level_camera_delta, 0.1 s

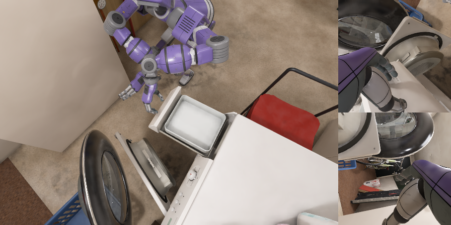R -265 991 469, -82 55 -14, -14 -43 -89, 96, tips 15 -12 123, 21 106 124, 4 106 125, -13 107 122. L -78 889 347, 48 84 -23, 63 -16 76, 50, tips 15 -14 125, 21 -79 126, 4 -79 126, -12 -80 122. Camera 1691, -2 95 32, 100 2 0

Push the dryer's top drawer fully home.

R500500500t500500500i500500500m500500500r500500500 L521499488500498499500t499500500m500501500r500500500
